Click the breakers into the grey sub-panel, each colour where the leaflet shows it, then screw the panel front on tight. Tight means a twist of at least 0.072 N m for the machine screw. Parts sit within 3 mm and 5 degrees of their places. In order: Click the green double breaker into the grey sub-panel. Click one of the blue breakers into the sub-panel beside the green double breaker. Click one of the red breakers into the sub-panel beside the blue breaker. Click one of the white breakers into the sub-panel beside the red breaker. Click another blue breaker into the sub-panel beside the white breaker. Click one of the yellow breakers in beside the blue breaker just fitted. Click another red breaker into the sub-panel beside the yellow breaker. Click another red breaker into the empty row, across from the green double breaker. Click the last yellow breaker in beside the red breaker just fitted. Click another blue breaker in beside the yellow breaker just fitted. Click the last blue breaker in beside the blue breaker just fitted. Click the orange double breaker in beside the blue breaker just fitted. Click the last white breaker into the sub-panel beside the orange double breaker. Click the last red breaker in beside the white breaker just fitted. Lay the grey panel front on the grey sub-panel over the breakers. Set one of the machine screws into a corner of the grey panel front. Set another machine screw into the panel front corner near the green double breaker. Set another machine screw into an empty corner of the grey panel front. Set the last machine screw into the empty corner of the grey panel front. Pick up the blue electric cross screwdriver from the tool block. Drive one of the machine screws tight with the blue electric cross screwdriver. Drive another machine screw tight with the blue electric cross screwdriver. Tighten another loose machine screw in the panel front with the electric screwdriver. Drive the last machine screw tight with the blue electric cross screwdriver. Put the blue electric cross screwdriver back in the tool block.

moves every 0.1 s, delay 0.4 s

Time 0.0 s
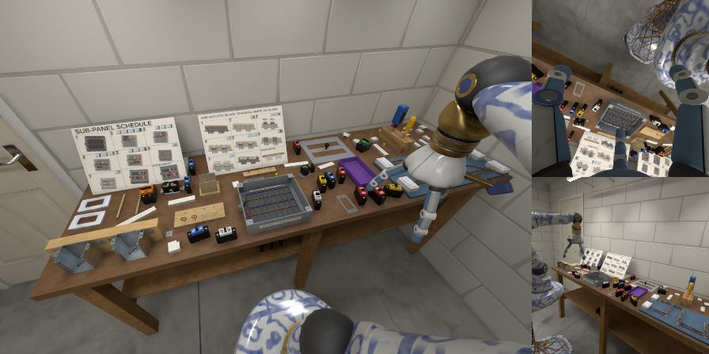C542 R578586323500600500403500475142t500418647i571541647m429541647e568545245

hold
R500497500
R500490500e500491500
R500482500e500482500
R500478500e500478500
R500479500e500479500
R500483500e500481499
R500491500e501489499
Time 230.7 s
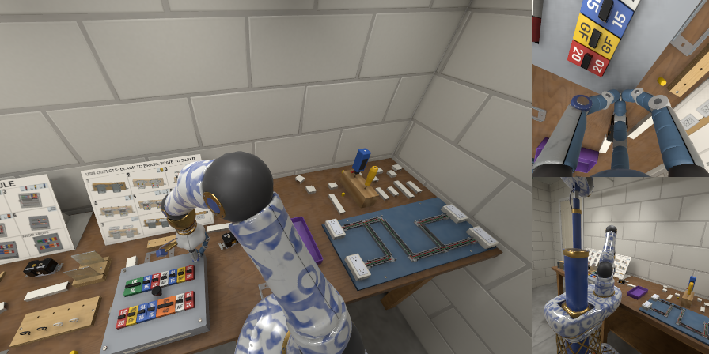C542 R441666336500600500475500597006t500489646i510506647m491505647e491549300

Rt500494500
R500500500t500497500
hold
R500499500t500501500
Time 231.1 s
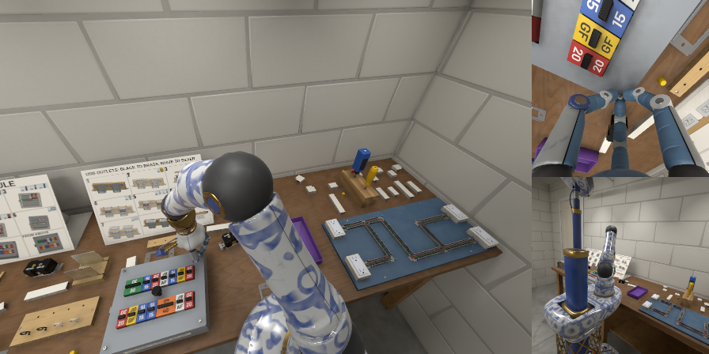C542 R441666336500600500475500597011t500487646i512507646m488506647e491549300

R500497500
R500495500
R500492500
R501492500
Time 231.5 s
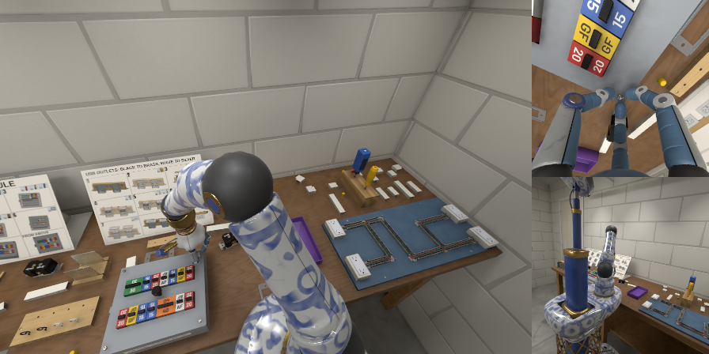C542 R441666336500600500475500597018t500483646i515509646m485508647e491549300

hold
R500499500
hold
hold
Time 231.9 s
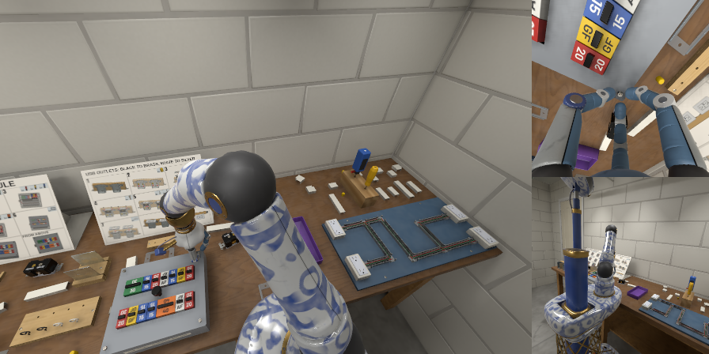C542 R441663336500600500475500597018t500483646i515509646m485508647e492548299

R506490507500502500500t500494500i505503500m495503500
R512481515500506500500t500488500i510506500m490506500
R520478526500512500500t500484500i514508500m486508500
R526480534500517500500t500482500i516509500m484509500
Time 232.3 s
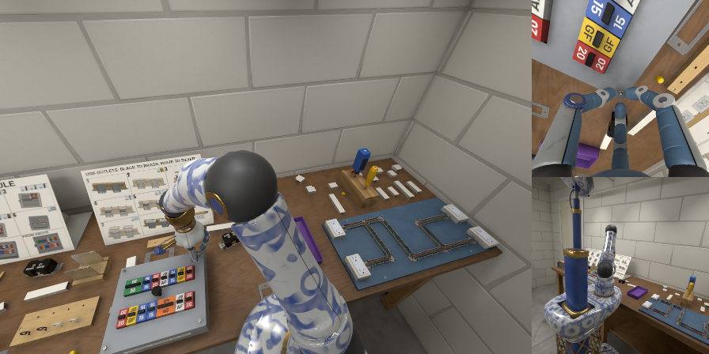C542 R441663336500600500475500597018t500483646i515509646m485508647e492548299

R527481536500519500500t500485500i515508500m485508500
R526482533500519500500m490506500
R524483530500519500500
R523485529500519500500
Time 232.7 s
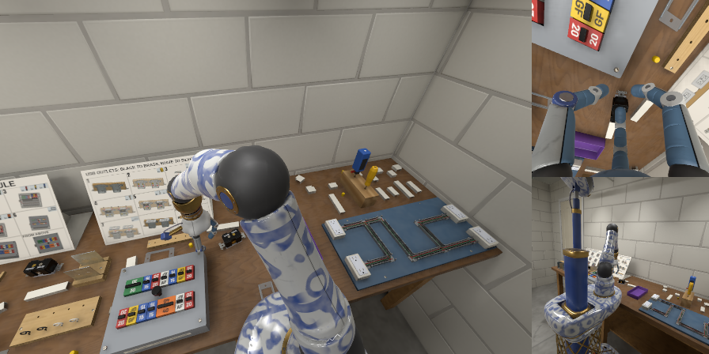C542 R449654347500600500491500600048t500467647i527516646m473516647e497545299

R522486528500520500500
R522485528500520500500
R522485527500519500500
R522485527500519500500
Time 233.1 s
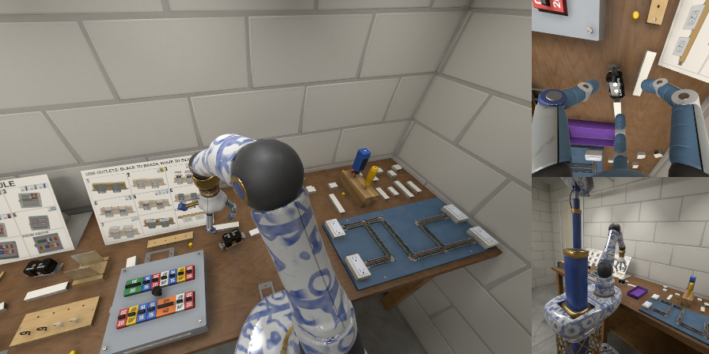C542 R460647360499600500520500598069t500458647i537521646m463521647e501545302

R522485527500519499500
R522485527500519499500
R522485527501519500500
R523484527501520500500
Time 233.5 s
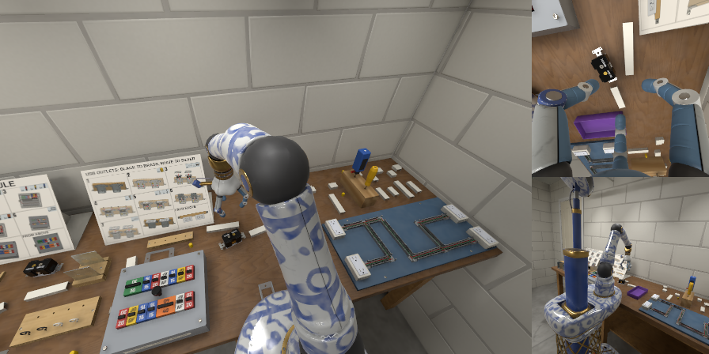C542 R469640372499600500547501588069t500457647i537521646m463521647e503546305

R522484527500520500500
R522485528500519500500
R524484531500519500500
R526482533500519500500
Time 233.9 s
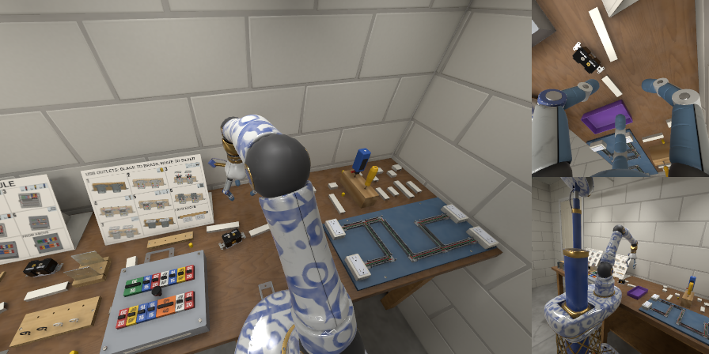C542 R479634384499600500571500571069t500457647i537521646m463521647e504548310

R528481535500519500500
R528481535501518500500
R524484529501514500500
R517489520500509500500
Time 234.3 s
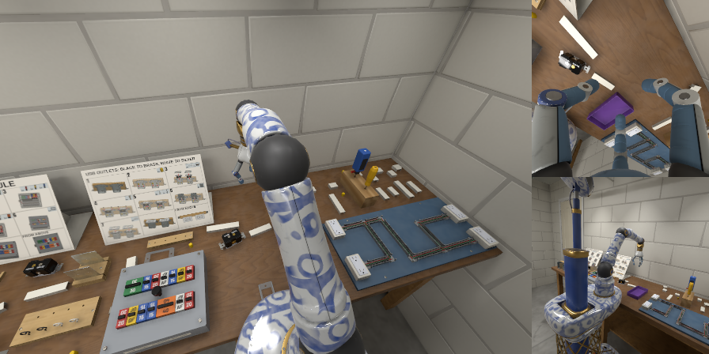C542 R489626397499600500588501548069t500457647i537521646m463521647e506553318

R509494511500504500500
hold
hold
hold
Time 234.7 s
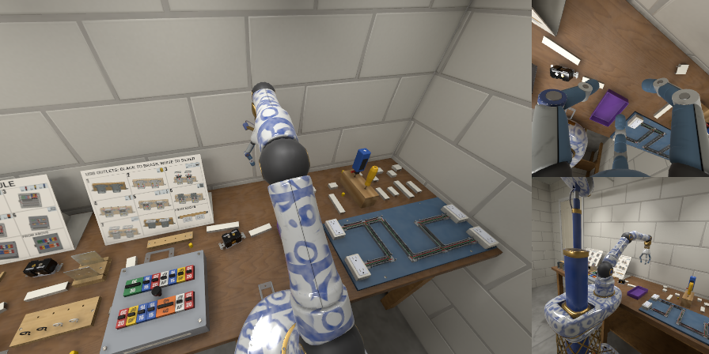C542 R499620409499600500596501528069t500457647i537521646m463521647e509562328

hold
hold
B499495500
B498487500
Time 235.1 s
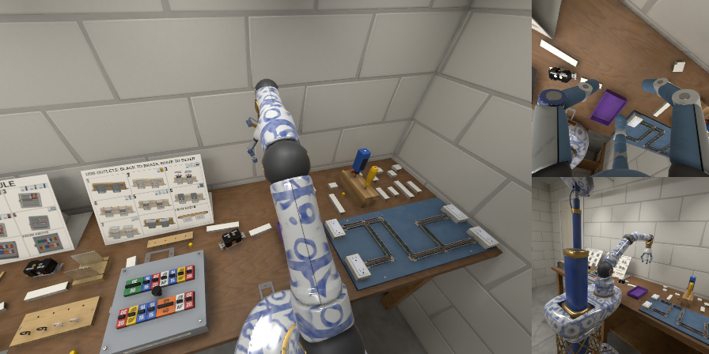C542 R500619410499600500596501527069t500457647i537521646m463521647e510563329

B497477501
B495469501
B493461501
B493455501
B493451501
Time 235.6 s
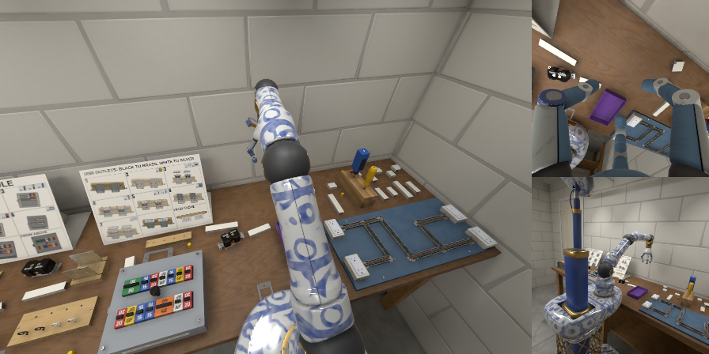C542 R499619410499600500596501527069t500457647i537521646m463521647e512563330

B492448501
B491448502
B492449502
B493452501
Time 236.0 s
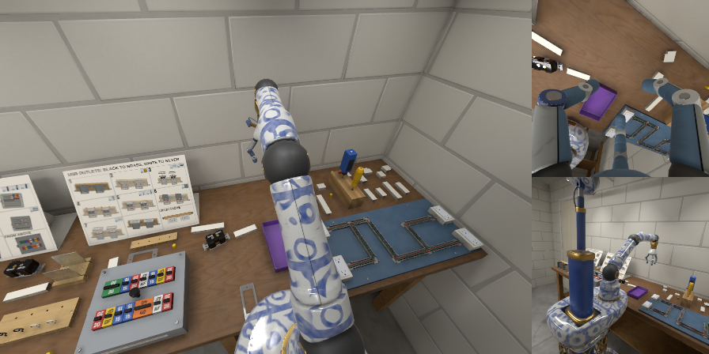C542 R499619410499600500596501527069t500457647i537521646m463521647e513563330

B493458501
B494465501
B496472501
B497481500
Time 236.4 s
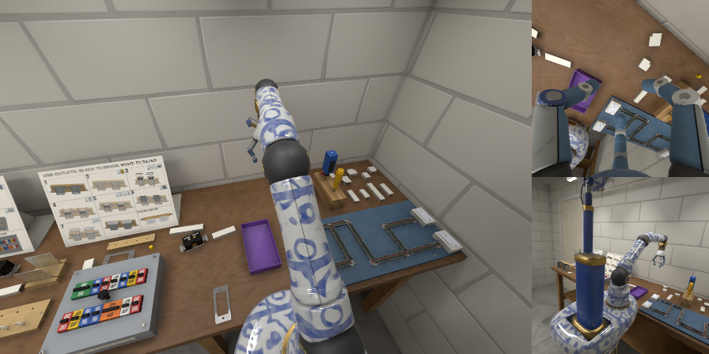C542 R499619410499600500596501527069t500457647i537521646m463521647e512563330

B499491500
B500494500
B500487500
B499476500
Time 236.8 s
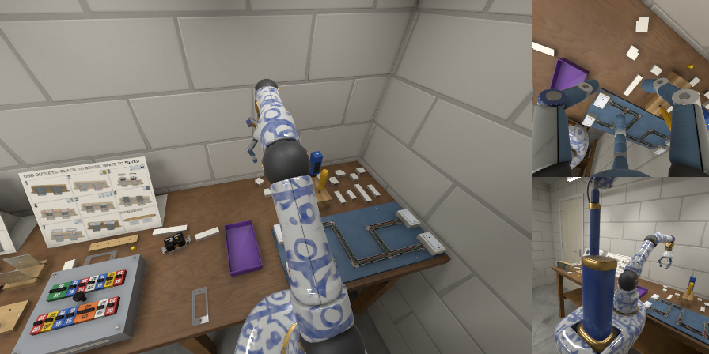C542 R499619410499600500596501527069t500457647i537521646m463521647e510563329

B500467500
B500459500
B500452500
B499447500
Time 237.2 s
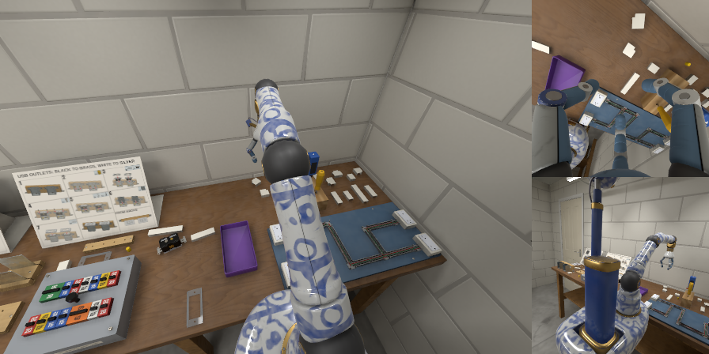C542 R500619410500600500596500527069t500457647i537521646m463521647e512563330

B499445500
B500445501
B500448501
B500453500
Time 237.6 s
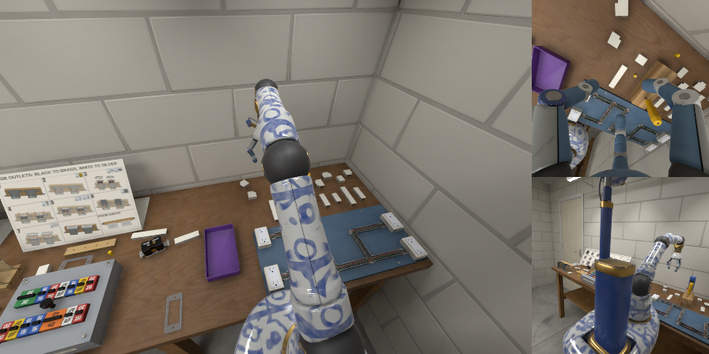C542 R499619410499600500596501527069t500457647i537521646m463521647e513563330

B499461500
B499470500
B500480500
B500490500
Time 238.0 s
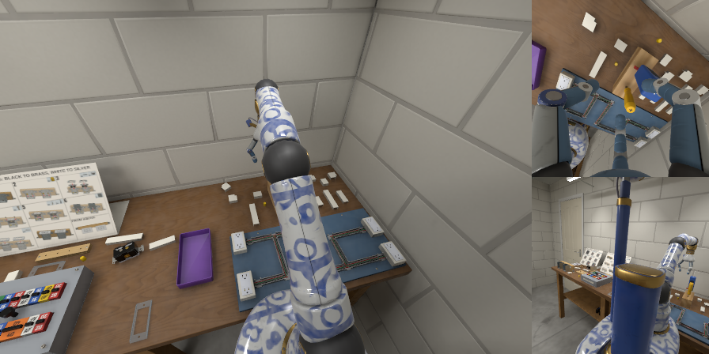C542 R499619410499600500596501527069t500457647i537521646m463521647e512563330

hold
hold
hold
hold
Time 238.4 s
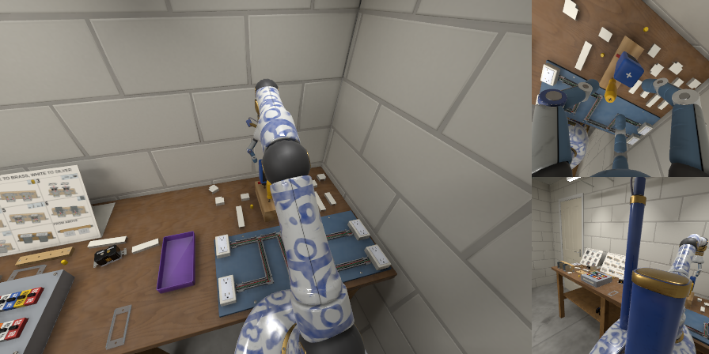C542 R499619410499600500596501527069t500457647i537521646m463521647e510563329

R498503507
R496507515500501500500
R495509518
R496508516500501500500
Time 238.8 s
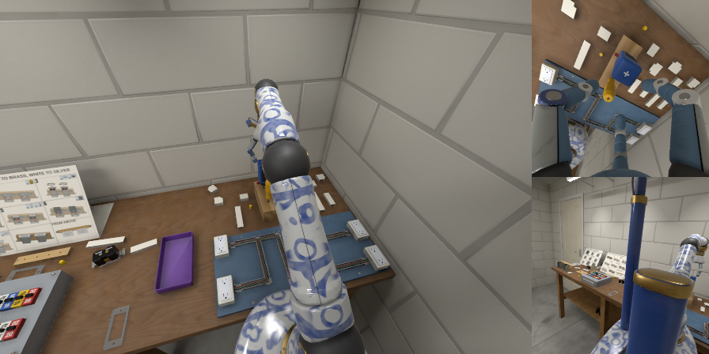C542 R499619410499600500596501527069t500457647i537521646m463521647e510563329

R498505509
hold
hold
hold
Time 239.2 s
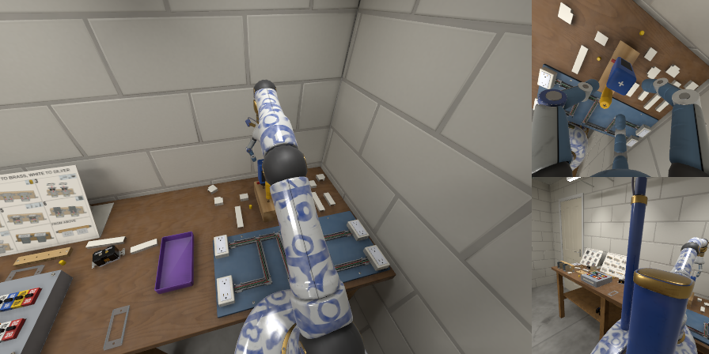C542 R498622416499600500596501526069t500457647i537521646m463521647e510574337

hold
hold
R499511499
R498524498500501499500
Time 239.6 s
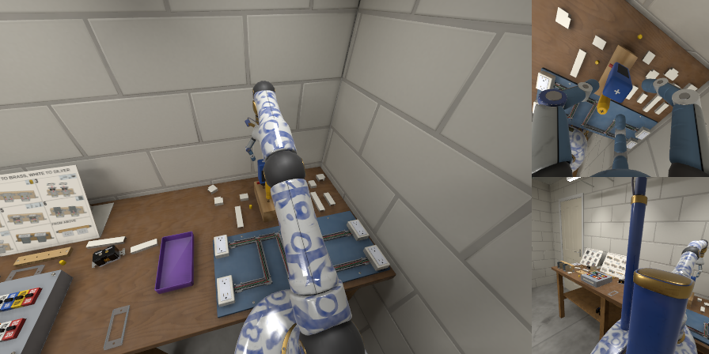C542 R498623417499600500597501526069t500457647i537521646m463521647e510575338

R498536499
R498543500
R500544500
R500539499
R500528499
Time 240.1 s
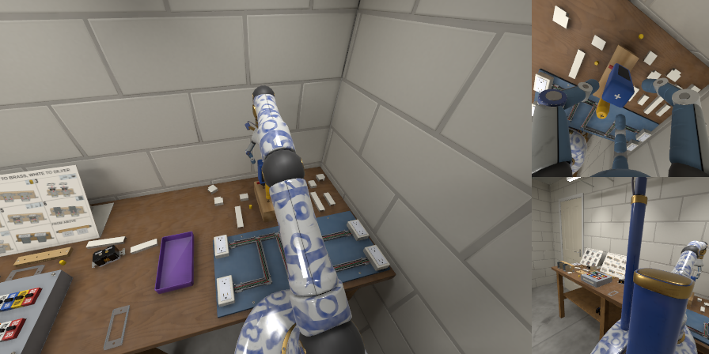C542 R497630417500600500597500525069t500457647i537521646m463521647e508573337

R500518500
R501508500
hold
hold
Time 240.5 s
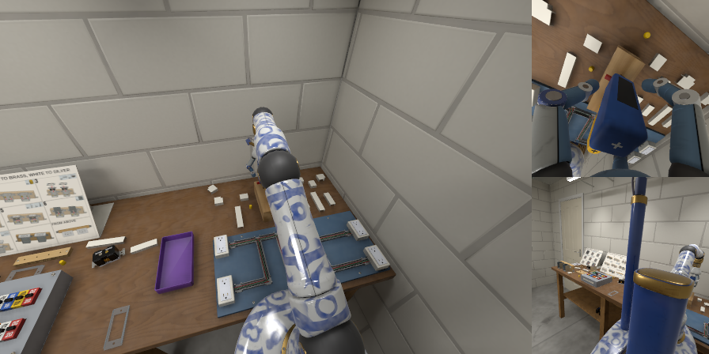C542 R497648417500600499597500525069t500457647i537521646m463521647e507575337

R500500500
Rt500503500i498499500m502499500
Rt500505500i496498500m504497500
hold
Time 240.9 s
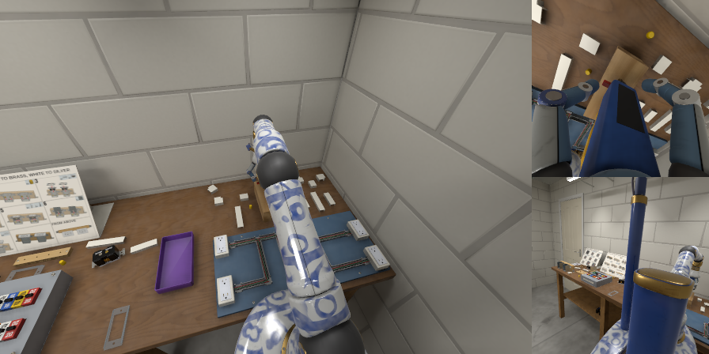C542 R497651417500600500597500525069t500457647i537521646m463521647e506575337

Rt500505500i496498500m504497500
Rt500505500i496498500m504498500
Rt500505500i496498500m505498500
Rt500505500i496498500m505498500
Rt500505500i496498500m504498500
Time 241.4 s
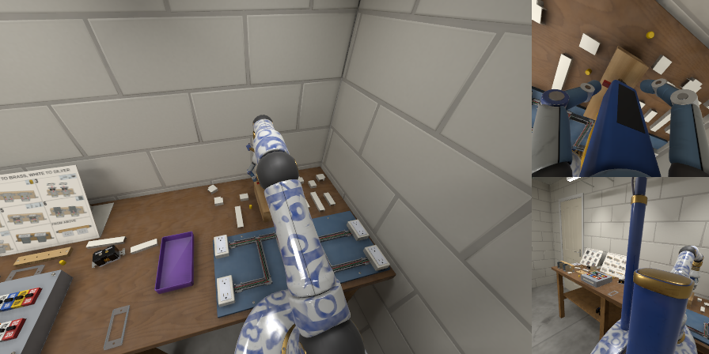C542 R497651417500600500597500525062t500462647i534520646m466519647e506575337

Rt500505500i496498500m504497500
Rt500505500i496498500m504497500
Rt500501500i499500500m501499500
Rt500512495i485491494m516491493
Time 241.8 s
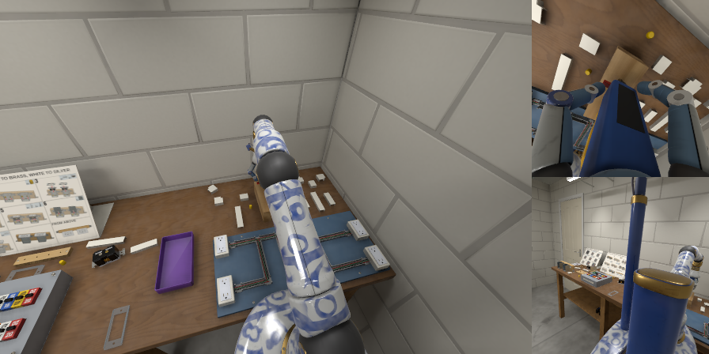C542 R497651417500600500597500525051t500468647i530517646m471517647e506575337

Rt500523489i471483484m530483483
Rt500531483i462478475m538478474
Rt500529484m537480475
Ri464480477m536480476
Rt500528485i464481477
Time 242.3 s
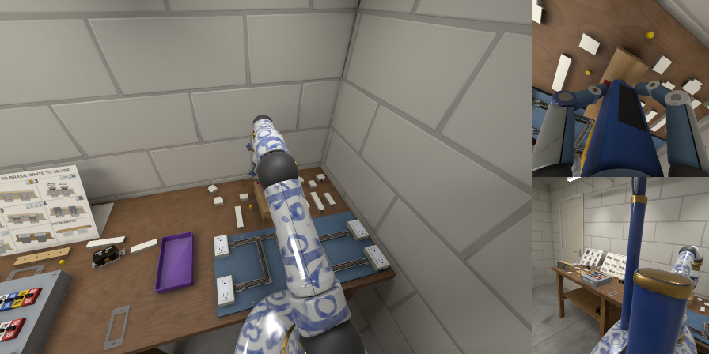C542 R497651417500600500597500525043t500472646i527516646m474515646e506575337

Rm536481476
hold
hold
hold
R500498499
R501497499
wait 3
R500496500
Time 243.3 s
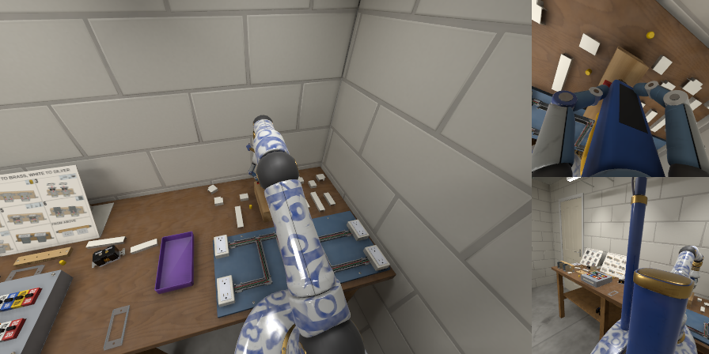C542 R497651417500600500597500525040t500474645i526514645m475514646e506575337

R500492500
R500487499
R500482499
R500474499
R501470500
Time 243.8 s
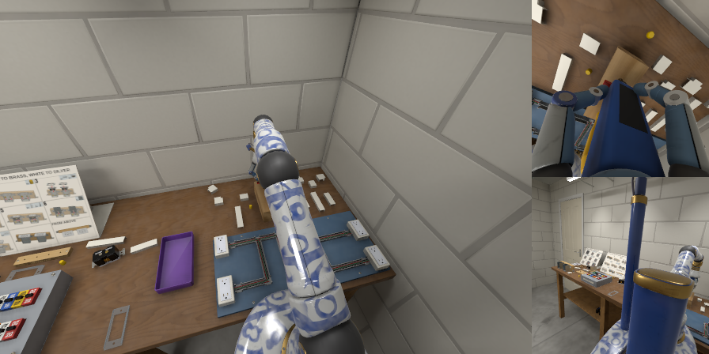C542 R497650417500600500597500525040t500474645i526514645m475514646e507574337

R501470500
R499472497i463482477m537482476
R492476486500496500500
R484482473500492500500
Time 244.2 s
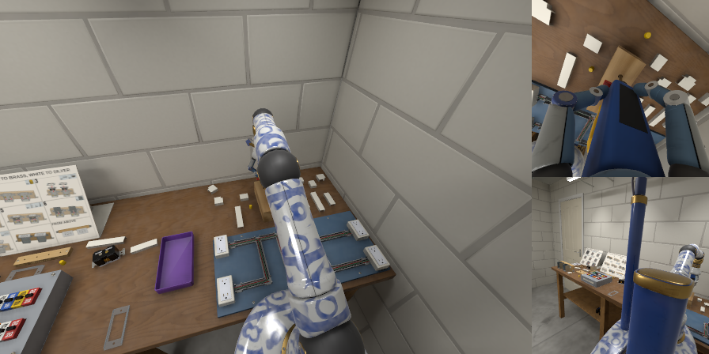C542 R497640417500600500597500525040t500474645i526514645m475514646e508572336

R477488461500488500500
R473493454499484500500
R472496452499482500500
R473497454499481500500
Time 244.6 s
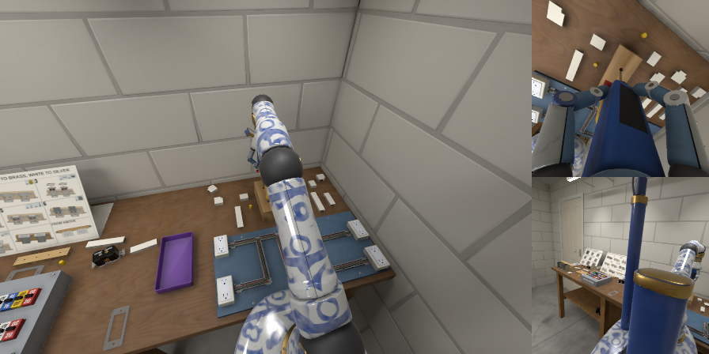C542 R495631413500600500596500529040t500474645i526515645m475514646e506565330

R473497456499481501500
R474497458499481501500
R473498457499480500500
R472498456499481500500
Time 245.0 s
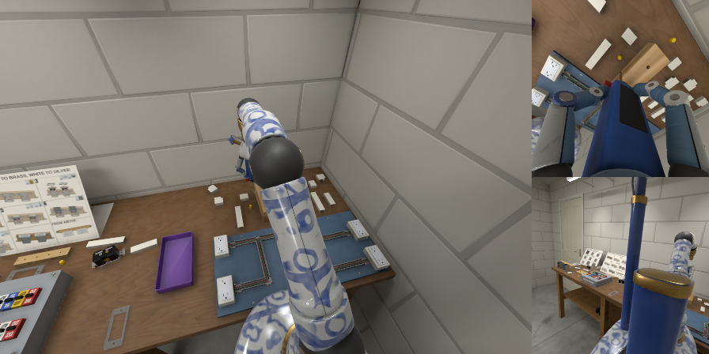C542 R484629394500600500586500551040t500475645i526515645m475514646e504551314

R471497456499482500500
R473497457499484500500
R479498465499489501500t500526486i462482476m538482475
R485498475499493501500
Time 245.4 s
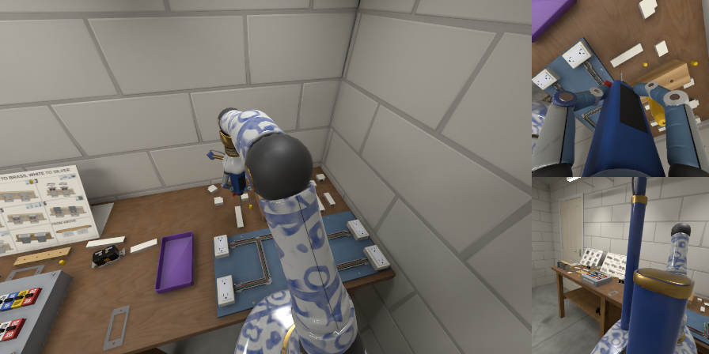C542 R472629375499600500568501573040t500475645i526514645m475514646e505544302

R492498488
hold
R500499500500500500500
hold
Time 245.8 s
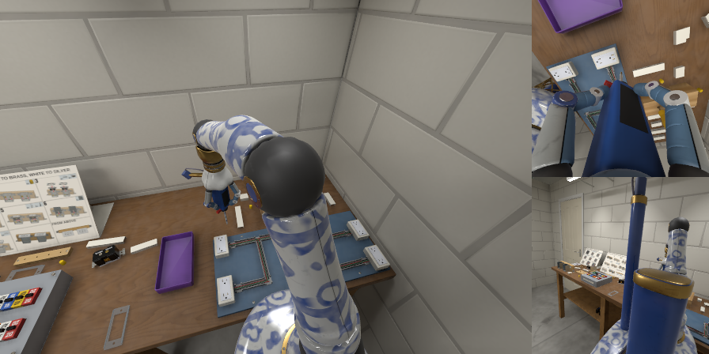C542 R462628359499600499552501586040t500475645i526515645m475514646e506540294

hold
B500502500
B500506500
B500510500
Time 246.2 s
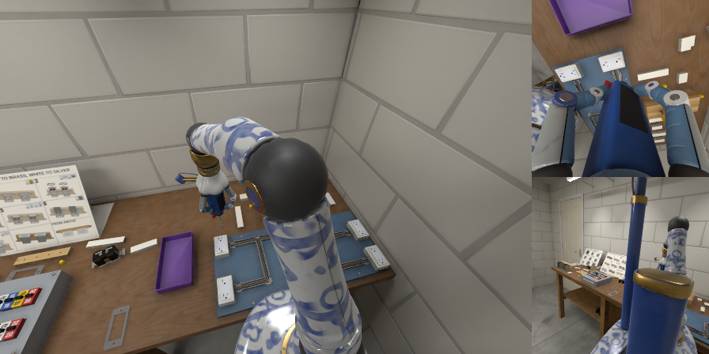C542 R460628357499600499550501587040t500475645i526515645m475514646e506540293

B499514500
B499519500
Rt500525487i461483475m538483475 B499523500
B499527500
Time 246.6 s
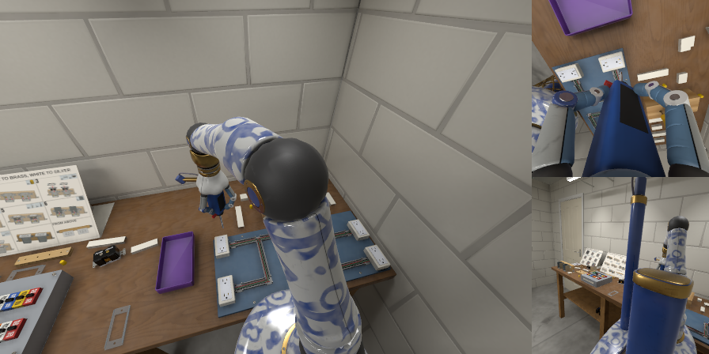C542 R460628357499600499550501587040t500475645i526515645m475514646e505540293

B499530500
B499534500
B498537500
B498540500
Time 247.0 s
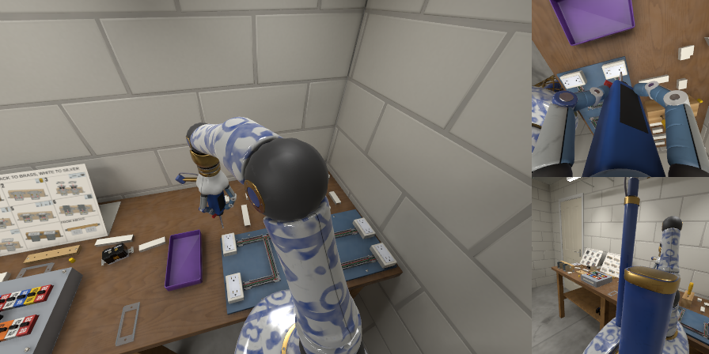C542 R460628357499600499550501587040t500475645i526515645m475514646e506540293

B498543500
B499546500
B498547500
B498549499
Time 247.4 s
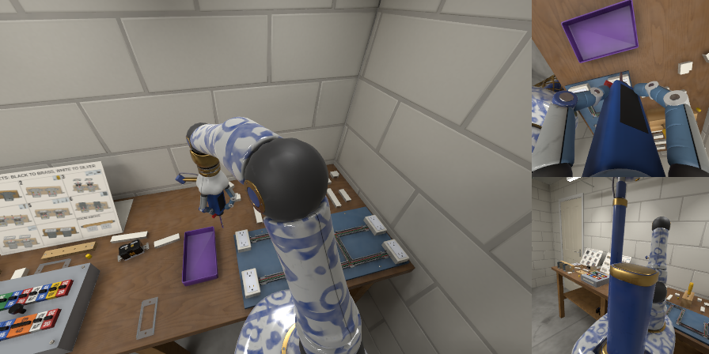C542 R460628357499600499550501587040t500475645i526515645m475514646e504540293

B498551499
B498552500
B498552500
B498552500
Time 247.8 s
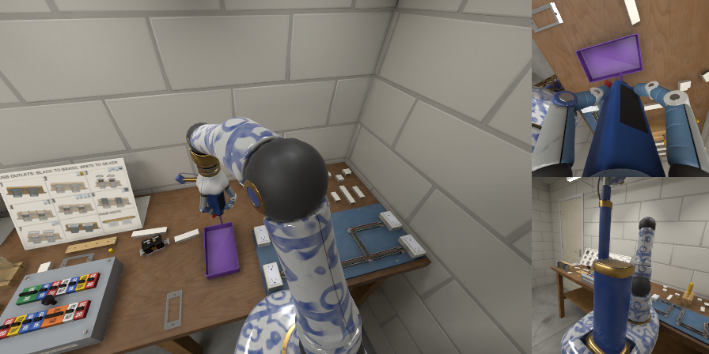C542 R460628357499600499550501587040t500475645i526515645m475514646e503540293

Rt500524488m539483474 B498552500
B498552500
B498551500
B498550500
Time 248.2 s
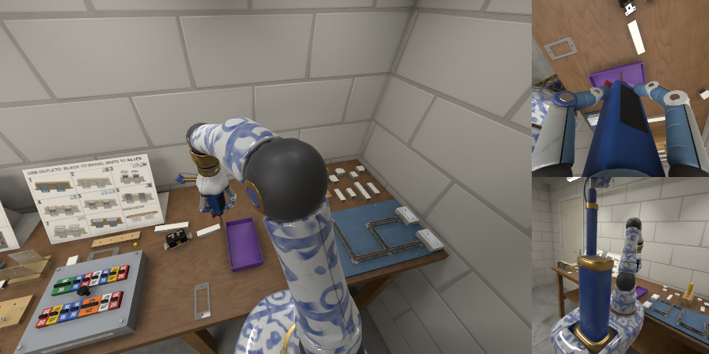C542 R460628357499600499550501587040t500475645i526515645m475514646e503540293

B498549500
B498547500
Ri460483474 B498544500
B498542500
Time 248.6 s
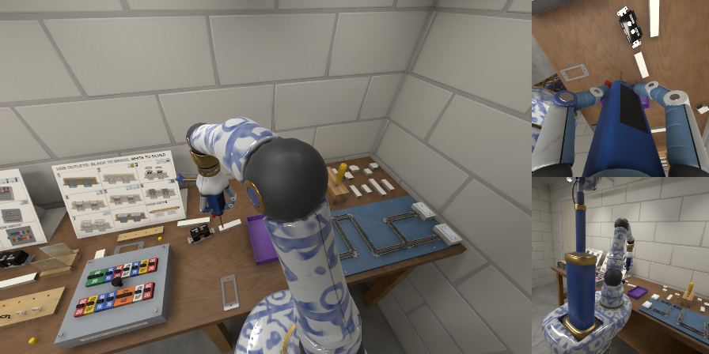C542 R460628357499600499550501587040t500475645i526515645m475514646e503540293

B499540499
B499536499
B499532500
B499529500
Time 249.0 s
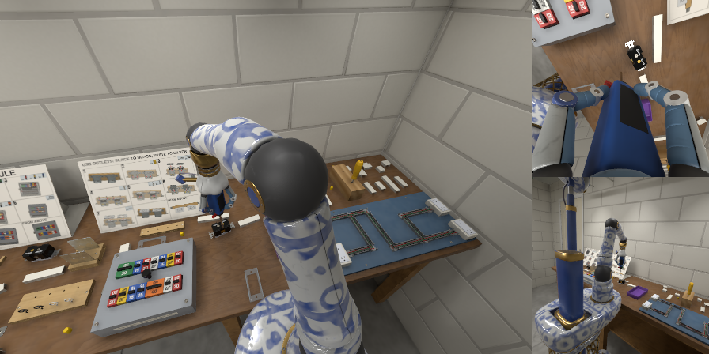C542 R460628357499600499550501587040t500475645i526515645m475514646e504540293

B499526500
B499522500
Rt500523489m540484474 B499517500
R501498500 B499513500
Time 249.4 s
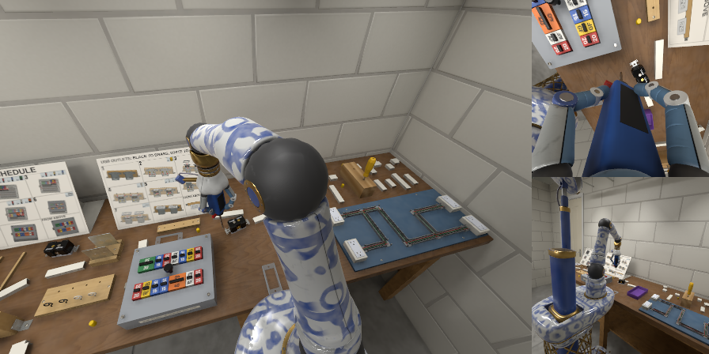C542 R460628357499600499550501587040t500475645i526515645m475514646e504540293

B500509500
B500505500
hold
hold
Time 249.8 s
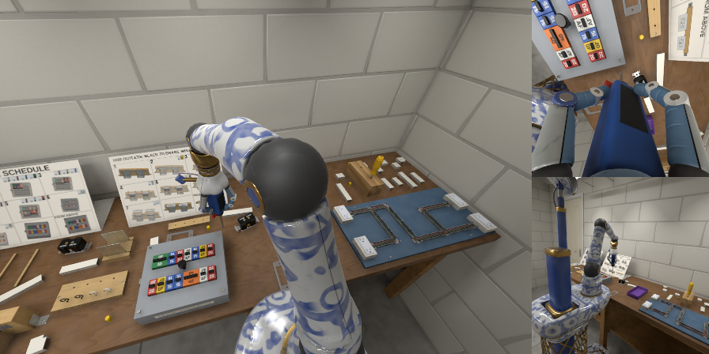C542 R460628357499600499550501587040t500475645i526515645m475514646e505540293

hold
hold
R497505500
R494511500i459483473m540483473
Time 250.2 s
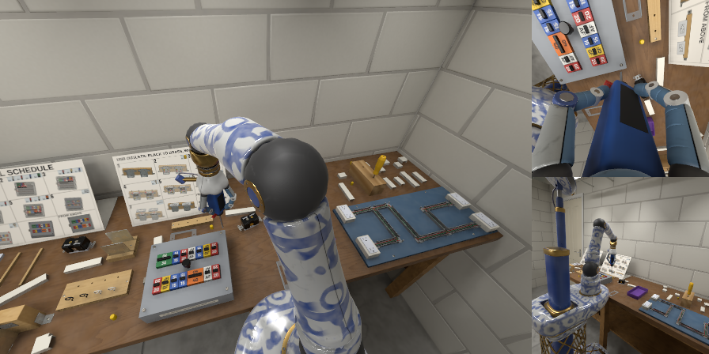C542 R460628357499600499550501587040t500475645i526515645m475514646e506540294

R492514501
R493513500
R496507500
hold
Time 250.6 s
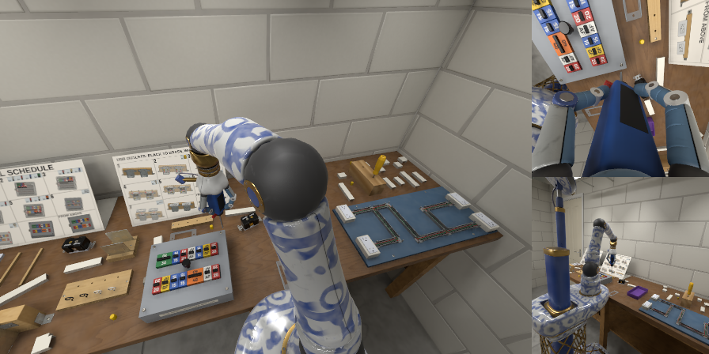C542 R459630357499600499550501587040t500475645i526515645m475514646e504541295

hold
hold
R501499500t500522490
R502500500
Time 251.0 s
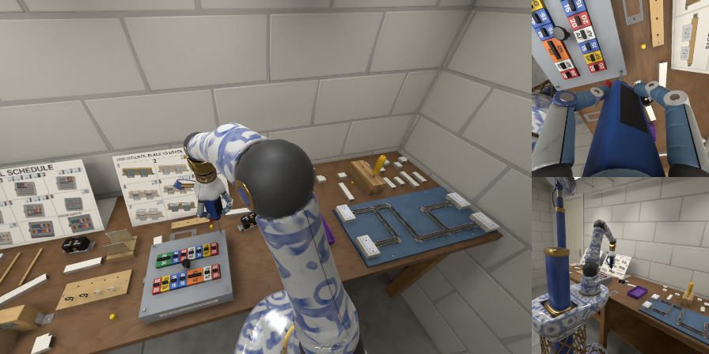C542 R457634357499600499550501587040t500475645i526515645m475514646e503542296

R502502499
R501504499
R500504500
R500505500
hold
